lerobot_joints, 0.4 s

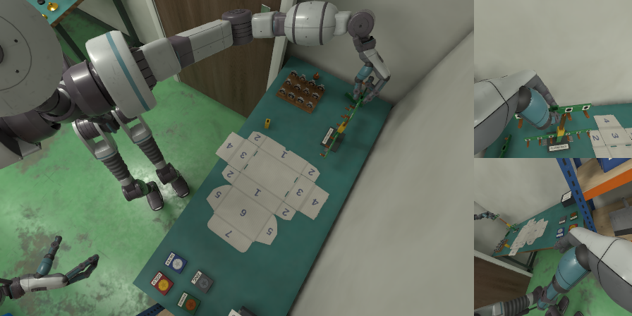R joints 75 90 -86 124 143 -44 -14, 370 -246 176, -60 67 -44, 80 55 -24, 119, tips 21 -14 152, 30 130 154, 6 130 155. L joints -23 60 74 78 95 -70 5, 381 920 306, 34 -43 -84, -79 -62 -1, 3, tips 23 -40 153, 26 -71 155, 9 -56 78. Torso joints 481. Base. Camera 656 248 1183, -30 16 -94, 47 88 0
{"right_j1.pos": 75.2, "right_j2.pos": 89.8, "right_j3.pos": -85.7, "right_j4.pos": 124.4, "right_j5.pos": 143.3, "right_j6.pos": -44.0, "right_j7.pos": -13.9, "right_grip.pos": 100, "right_thumb_x.pos": 21.3, "right_thumb_y.pos": -13.6, "right_thumb_z.pos": 151.9, "right_index_x.pos": 29.9, "right_index_y.pos": 129.6, "right_index_z.pos": 153.6, "right_middle_x.pos": 5.8, "right_middle_y.pos": 130.3, "right_middle_z.pos": 154.5, "left_j1.pos": -22.7, "left_j2.pos": 59.7, "left_j3.pos": 73.9, "left_j4.pos": 78.1, "left_j5.pos": 94.9, "left_j6.pos": -70.4, "left_j7.pos": 5.5, "left_grip.pos": 3, "left_thumb_x.pos": 22.5, "left_thumb_y.pos": -39.6, "left_thumb_z.pos": 153.1, "left_index_x.pos": 25.5, "left_index_y.pos": -70.9, "left_index_z.pos": 155.5, "left_middle_x.pos": 8.9, "left_middle_y.pos": -56.1, "left_middle_z.pos": 78.2, "t1.pos": 480.9, "forward.pos": 0.0, "left.pos": 0.0, "turn_left.pos": 0.0}

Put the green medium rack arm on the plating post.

{"right_j1.pos": 75.2, "right_j2.pos": 89.8, "right_j3.pos": -85.7, "right_j4.pos": 124.3, "right_j5.pos": 143.3, "right_j6.pos": -44.1, "right_j7.pos": -14.0, "right_grip.pos": 100, "right_thumb_x.pos": 21.2, "right_thumb_y.pos": -13.5, "right_thumb_z.pos": 151.9, "right_index_x.pos": 30.0, "right_index_y.pos": 129.5, "right_index_z.pos": 153.6, "right_middle_x.pos": 5.7, "right_middle_y.pos": 130.2, "right_middle_z.pos": 154.5, "left_j1.pos": -22.4, "left_j2.pos": 59.7, "left_j3.pos": 73.1, "left_j4.pos": 79.0, "left_j5.pos": 94.9, "left_j6.pos": -70.0, "left_j7.pos": 6.0, "left_grip.pos": 0, "left_thumb_x.pos": 26.3, "left_thumb_y.pos": -57.2, "left_thumb_z.pos": 148.0, "left_index_x.pos": 27.4, "left_index_y.pos": -53.0, "left_index_z.pos": 149.1, "left_middle_x.pos": 8.9, "left_middle_y.pos": -56.1, "left_middle_z.pos": 78.1, "t1.pos": 480.9, "forward.pos": -0.1, "left.pos": 0.1, "turn_left.pos": 0.0}
